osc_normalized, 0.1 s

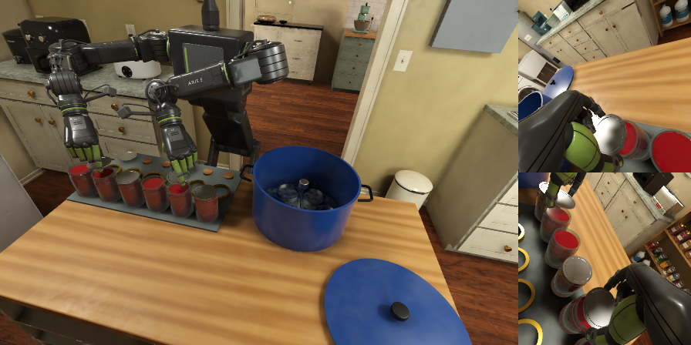R 541 -133 145, -1 0 -100, 68 73 0, 42, tips 15 7 125, 15 84 125, 6 44 71, -10 40 63, -22 39 57. L 517 118 148, 0 2 -100, -68 -73 -1, 42, tips 15 -8 125, 15 -85 125, 6 -44 71, -10 -40 64, -22 -40 57. Base. Camera 995 482 596, -77 -21 -60, -30 95 5

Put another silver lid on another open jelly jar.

[0.007, 0.001, -0.027, 0.000, 0.000, 0.000, 0.17, 0.000, 0.000, 0.000, 0.000, 0.000, 0.000, 0.000, 0.000, 0.000, 0.000, 0.000, 0.000, 0.000, 0.000, 0.000, 0.007, -0.004, -0.029, 0.000, 0.000, 0.000, 0.18, 0.000, 0.000, 0.000, 0.000, 0.000, 0.000, 0.000, 0.000, 0.000, 0.000, 0.000, 0.000, 0.000, 0.000, 0.000, 0.000, 0.000, 0.000]
